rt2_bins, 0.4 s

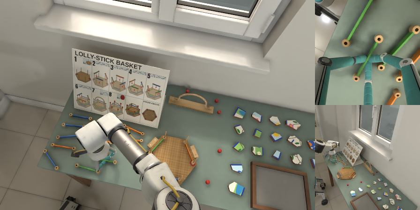R 448 -74 15, 0 0 -100, 98 17 0, 0, tips 0 -8 199, 5 3 198, -3 3 199. Base. Camera 287 -320 972, 46 12 -88, 36 -93 6

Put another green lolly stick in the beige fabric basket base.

0 130 122 166 128 128 108 180 128 136 124 119 123 121 137 122 121 128 128 128
